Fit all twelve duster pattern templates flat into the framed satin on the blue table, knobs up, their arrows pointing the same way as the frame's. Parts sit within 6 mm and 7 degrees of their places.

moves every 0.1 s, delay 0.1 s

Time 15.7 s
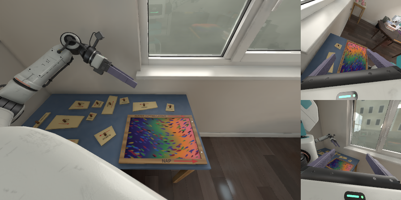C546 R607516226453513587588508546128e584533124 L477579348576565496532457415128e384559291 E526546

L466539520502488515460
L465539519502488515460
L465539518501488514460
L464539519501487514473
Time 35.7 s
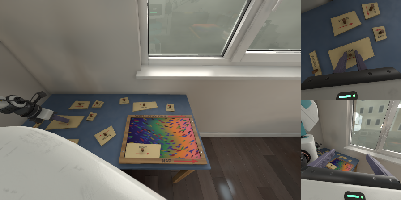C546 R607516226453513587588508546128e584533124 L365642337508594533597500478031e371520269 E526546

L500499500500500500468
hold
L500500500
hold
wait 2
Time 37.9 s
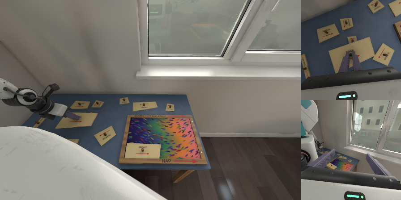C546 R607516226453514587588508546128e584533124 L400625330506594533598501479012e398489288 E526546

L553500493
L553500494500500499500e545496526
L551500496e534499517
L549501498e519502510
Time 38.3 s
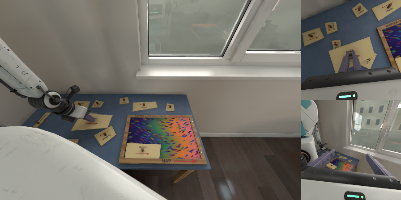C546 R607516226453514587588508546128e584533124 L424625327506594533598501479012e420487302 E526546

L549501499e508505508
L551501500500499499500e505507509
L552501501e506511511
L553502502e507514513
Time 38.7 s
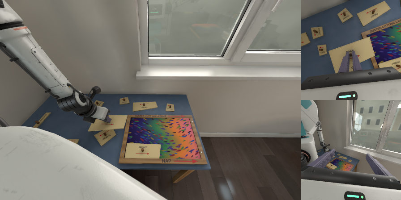C546 R607516226453514587588508546128e584533124 L446626327506594533598501480012e425490306 E526546

L553502504e508518515
L553502505e509521517
L553503506e509525518
L552504507499499499500e509530518
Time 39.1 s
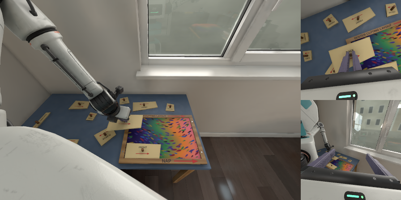C546 R607516226453514587588508546128e584533124 L469627329506594533598501480012e431499314 E526546

L546505506e508531516
L537506505e507530513
L526507503e504525510
L515506502e500518507
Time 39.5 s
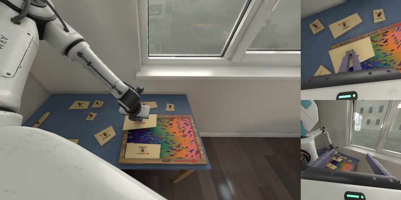C546 R607516226453514587588508546128e584533124 L488629332505594532598501481012e435511320 E526546

L508503501
hold
hold
L500500500
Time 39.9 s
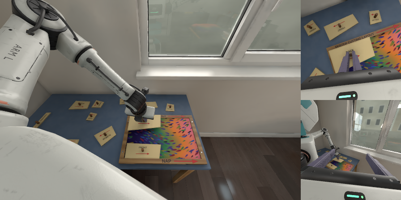C546 R607516226453513587588508546128e584533124 L491631332506594532598500481012e435514321 E526546

L500500500
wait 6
R500501500 L500499500
R500505500e500505500 Le497501498
R500510500e500511500 L500499500e495503497
R500513500e500514500 Le494503496
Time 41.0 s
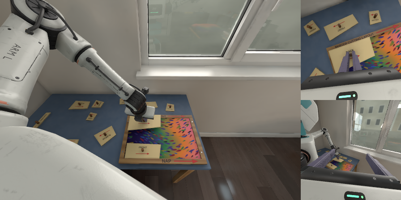C546 R607516226453514587588508546128e584534124 L491630332506594532598500481012e434513320 E526546

R500515500e500516500 Le494503495
R500516500e500517500 Le494505494
R500515500e500517500 Le494505494
R500514500e500514500 L500500500e495504495
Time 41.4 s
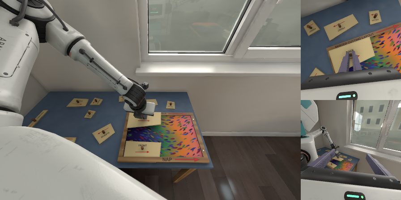C546 R607516226453513587588508546128e584534124 L491622332506594533598500481012e431508318 E526546

R500511500e500511500 Le496503496
R500507500e500506500 L500501500
hold
L500500500
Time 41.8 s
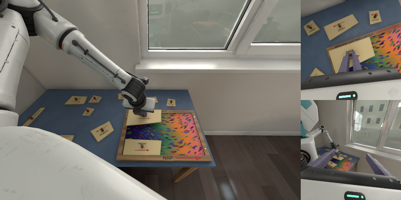C546 R607516226453513587588508546128e584533124 L491618332506594532598500481012e431505317 E526546

hold
hold
L500506500e499507503
L501512499e498514506
L500514500e496518507
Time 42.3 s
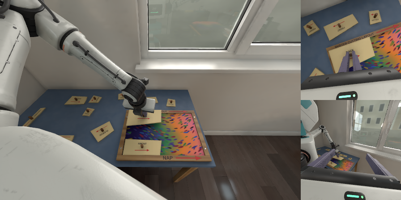C546 R607516226453513587588508546128e584533124 L491619332506594532598500481012e431506317 E526546

L500513500
L500512500
L500509500
L498506502
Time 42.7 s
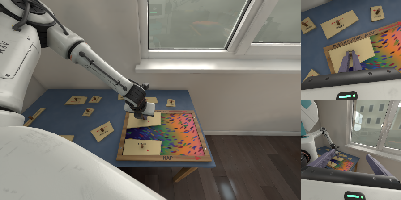C546 R607516226453513587588508546128e584533124 L491626332506594533598500481012e431513320 E526546

L497503503
L498501502
L499501501500500500520
hold
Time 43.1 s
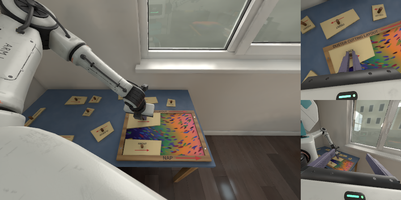C546 R607516226453513587588508546128e584533124 L490627333506594532598500481012e430513320 E526546

hold
hold
hold
hold
hold
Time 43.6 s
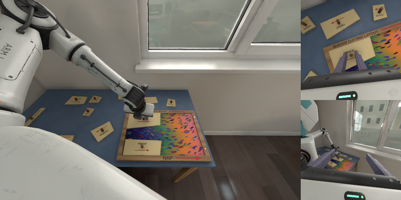C546 R607516226453513587588508546128e584533124 L490627333506594533598500481032e430513320 E526546

hold
L500490500
L499480501501500500500
L494471506504498501500
L487468511508496503500e490481490
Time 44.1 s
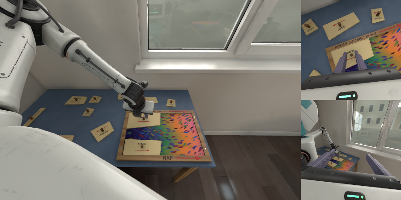C546 R607516226453513587588508546128e584533124 L489620334506593535598501482032e428508318 E526546

L479473518512494505500e494486492
L473481525514492506500e496493496
L468487529515492506500e496498498
R500500500 L465491532517494505500e492501499
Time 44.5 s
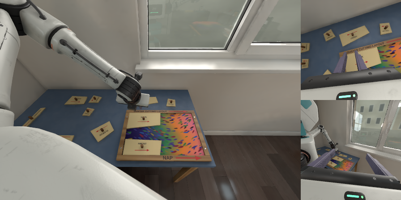C546 R607516226453513587588508546128e584533124 L477610344494585553599511494032e425504315 E526546

L461492534517499504500e480505496
L459492534516504502500
L461493530514510499500
L465494525511514498500
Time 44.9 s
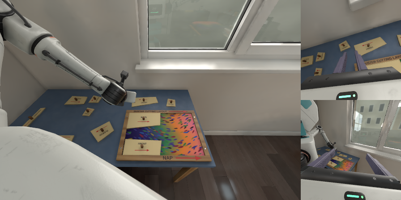C546 R607516226453513587588508546128e584533124 L460607358496570572599515491032e409507310 E526546

L470495520507516498500
L476497516504516498500e450509460
L478498514503516497500e465500463
L478498513502517497500
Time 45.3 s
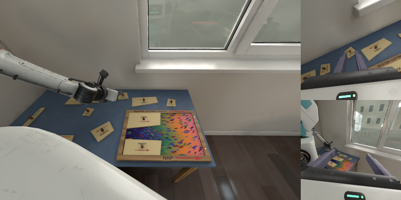C546 R607516226453513587588508546128e584533124 L450605365514564575595512471032e390511297 E526546

L477498512500517497500
L476499511499517498500
L476500510498518499500
L476501509497518499500
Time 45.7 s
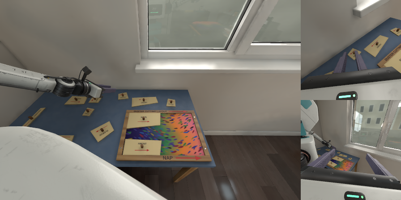C546 R607516226453513587588508546128e584533124 L438604371539563567582509444032e378512281 E526546

L475501509497518499500
L475501508496518499500
L475501508495518500500
L473500508495518502500
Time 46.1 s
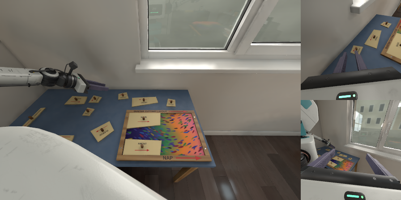C546 R607516226453513587588508546128e584533124 L427605375556566550564504423032e374523278 E526546

L468501507494517503500
L462502507493516505500
L455505504492513508500
L447508501491507511500
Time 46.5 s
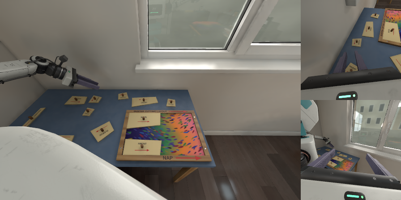C546 R607516226453513587588508546128e584533124 L411606378561574528543499410032e376539286 E526546

L445510497491500513500
L447510493492493514500
L451511491494489514500
L454513490495487513500
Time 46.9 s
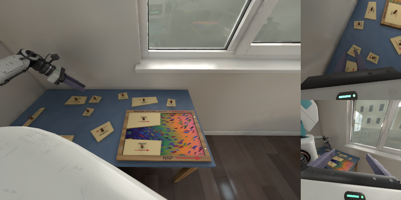C546 R607516226453513587588508546128e584533124 L388611375544587522550497413032e378543288 E526546

L461517492496488511500
L468521495497491508500
L478520498498495505500
L489516500
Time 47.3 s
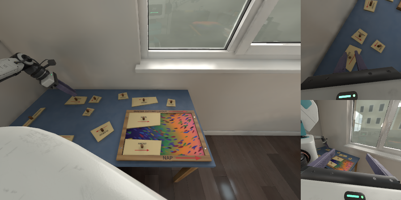C546 R607516226453513587588508546128e584533124 L373619372530593522561499421032e378542288 E526546

L496509501
L498505501
L499502500
hold
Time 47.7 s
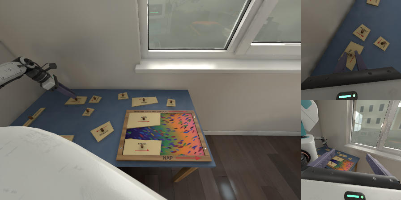C546 R607516226453513587588508546128e584533124 L372622373529593522562500421032e378544289 E526546

hold
hold
hold
L500508500
L499516500
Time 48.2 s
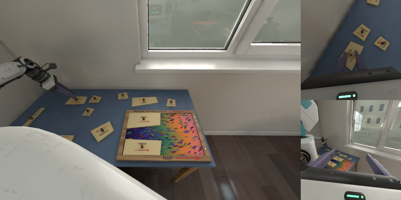C546 R607516226453513587588508546128e584533124 L372623373529593522562500421032e379545289 E526546

L500518500
L500514500
L500508500
hold
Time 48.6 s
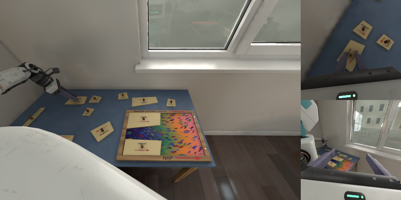C546 R607516226453513587588508546128e584533124 L372629373529593522562500421032e380548290 E526546

hold
L500499500501500500468
hold
hold
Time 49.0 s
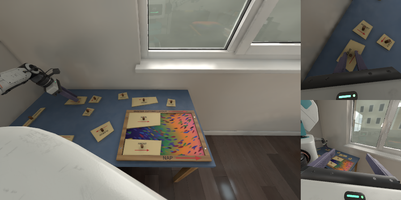C546 R607516226453513587588508546128e584533124 L372629373529593523562500421028e379548289 E526546

hold
hold
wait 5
L500491500
L501481500
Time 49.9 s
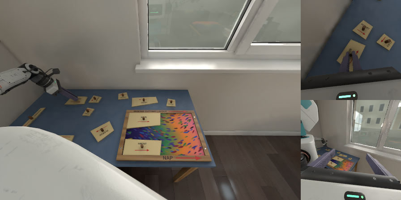C546 R607516226453513587588508546128e584533124 L372629372529593523562500421011e379547289 E526546

L506472499
L514468498
L525474497
L537484496
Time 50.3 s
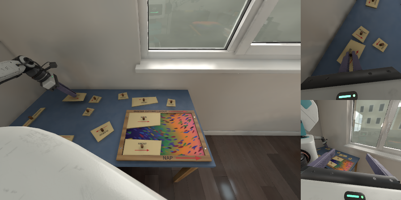C546 R607516226453513587588508546128e584533124 L376616372529593523562501421011e376537285 E526546

L546493495499499500500
L551497494
L553498493
L553498492
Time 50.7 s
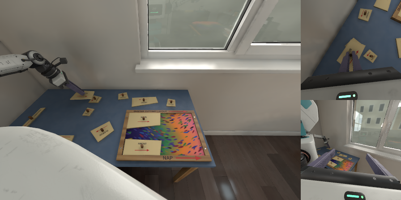C546 R607516226453514587588508546128e584533124 L394614370528593523563500422011e375531282 E526546

L553498492
L553498492500499499500
L553499491
L553499490
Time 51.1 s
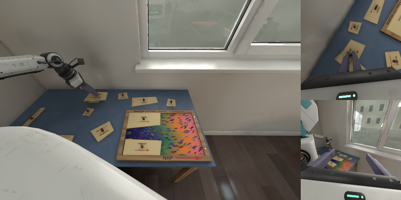C546 R607516226453514587588508546128e584533124 L420613366528593523563500422011e375532283 E526546

L552499490
L552499489
L552500488500499499500
L552501488e515531517
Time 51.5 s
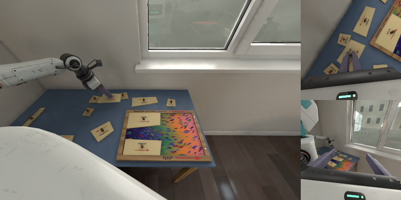C546 R607516226453514587588508546128e584533124 L444613361528593523563500423011e378544288 E526546

L552500488
L552500487
L552501485500499500500
L552501485
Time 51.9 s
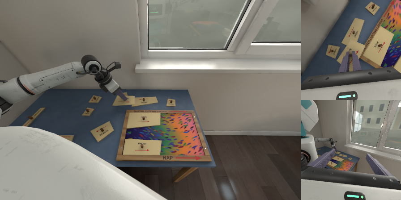C546 R607516226453514587588508546128e584533124 L467613356528593524564500423011e389558297 E526546

L551501484
L551502484
L551502483
L550502482500499499500
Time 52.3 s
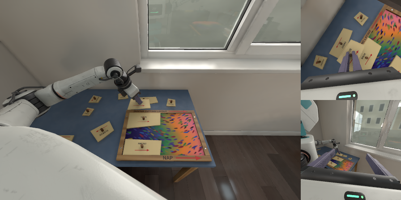C546 R607516226453514587588508546128e584533124 L490613349528593524565500424011e406569306 E526546

L550502482
L550502481
L549503481500500500500
L547504481
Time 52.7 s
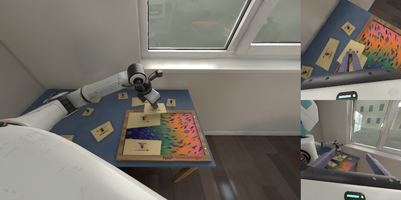C546 R607516226453514587588508546128e584533124 L512614341528593524565500424011e426576312 E526546

L541506484
L532507488500499499500
L521507492
L512505495
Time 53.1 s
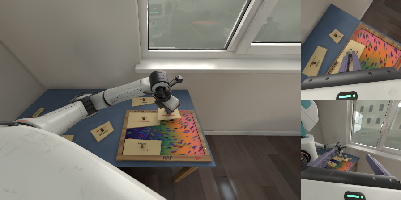C546 R607516226453514587588508546128e584533124 L528617334528593524566500425011e439578312 E526546

L506504498
hold
L501501500
hold
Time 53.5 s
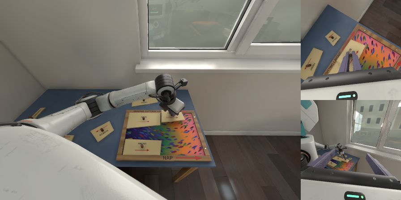C546 R607516226453513587588508546128e584533124 L531618334528593524566500425011e441579312 E526546

L500500500500500501500
hold
hold
hold
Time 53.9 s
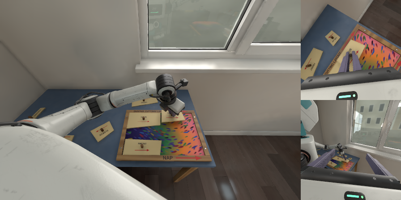C546 R607516226453513587588508546128e584533124 L531619334527593524566500425011e441579312 E526546

L499505500
L499511500
L499514500
L500513500
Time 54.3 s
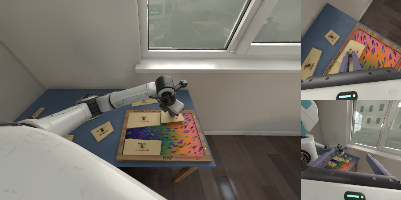C546 R607516226453513587588508546128e584533124 L531621334527593524566500425011e441580311 E526546

L500511500
L500509500
L498506502
L497503503
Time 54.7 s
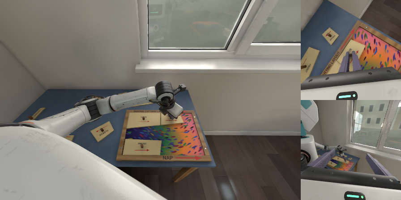C546 R607516226453513587588508546128e584533124 L530626334527593524566500425011e439581310 E526546

L498501503
L499501501500500500520
hold
hold
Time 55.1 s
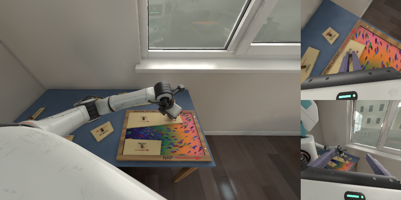C546 R607516226453513587588508546128e584533124 L530627334528593524566500425011e439582310 E526546

hold
L500500500
hold
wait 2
L500491500
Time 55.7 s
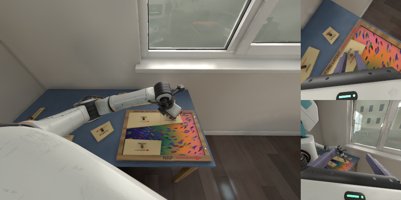C546 R607516226453513587588508546128e584533124 L530627335527593524566500425031e439582310 E526546

L499482501
L496476503500496500500
L491474505500492500500
L483478511500489500500
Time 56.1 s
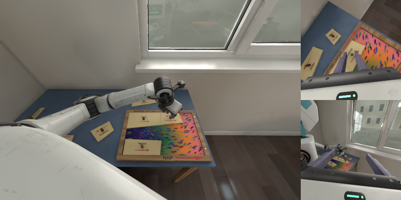C546 R607516226453513587588508546128e584533124 L529620335527593525568500427031e439579312 E526546

L475485515499486500500
L470491519499483500500
L468496521500482501500
L467498521500482501500
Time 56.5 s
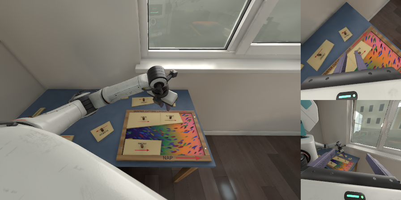C546 R607516226453513587588508546128e584533124 L517613343520593530584499445031e433576313 E526546

L466498521500482500500e481494499
L466499521500482500500e479489501
L467499521500483500500
L467500521500483500500
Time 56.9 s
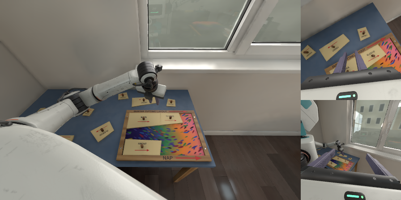C546 R607516226453513587588508546128e584533124 L502612352511593535595500470031e424573313 E526546

L466500521500482501500
L466500520500482501500
L466500520500482500500
L466501521500482500500
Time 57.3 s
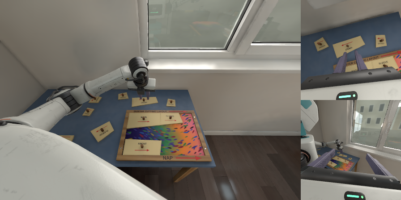C546 R607516226453513587588508546128e584533124 L487612361501593536600500497031e418571311 E526546

L467502521500482500500
L467502521500483501500
L467502520500483501500
L466502521501482500500
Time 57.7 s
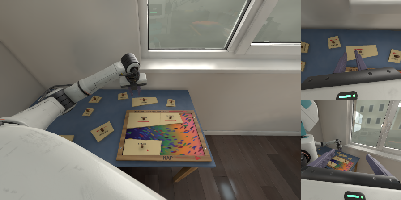C546 R607516226453513587588508546128e584533124 L472613370491593535597500524031e415570311 E526546

L466504520501482500500
L468506519500483500500
L470508519500484500500
L475511516500486500500
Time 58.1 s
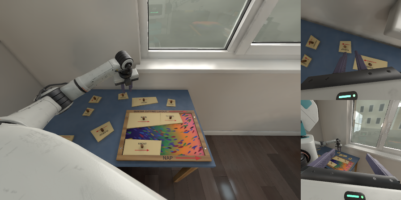C546 R607516226453513587588508546128e584533124 L458615379483594531587500549031e413569311 E526546

L481513511500489501500
L488511507501493501500
L493508504501497500500
L497506502
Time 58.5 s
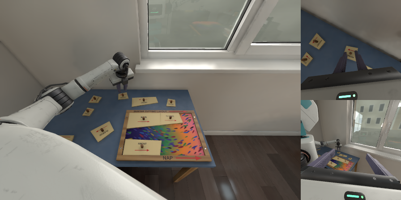C546 R607516226453513587588508546128e584533124 L450620383478593528579500561031e413570310 E526546

L499503501
hold
L500500500
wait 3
L500509501
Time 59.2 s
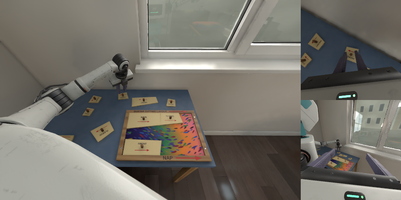C546 R607516226453513587588508546128e584533124 L449621384478593529579500561031e413570310 E526546

L499517501
L500519500
L501515500500500500500
L500509500
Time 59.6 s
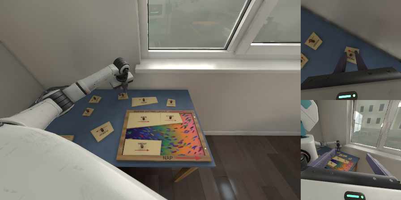C546 R607516226453513587588508546128e584533124 L449628384478593528579500561031e414572309 E526546

hold
hold
L500499500500500500468
hold
hold
